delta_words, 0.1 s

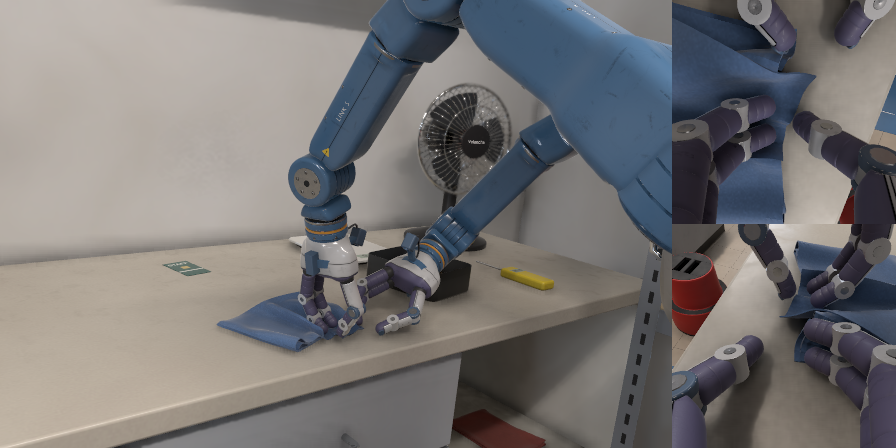R 85 353 957, -59 49 -64, -78 -16 60, 29, tips 0 -24 146, 12 22 147, -12 23 147. L 27 351 914, 15 97 18, 76 0 -65, 12, tips 0 15 145, 12 -14 147, -12 -13 146. Camera 372, 2 21 98, 100 -8 0

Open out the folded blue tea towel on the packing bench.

R down 3 tipaway 0 close 1t500500500i500500500m500499500 L left 1 down 2 away 1 tipaway 0 open 2t500500500i500499500m500496502
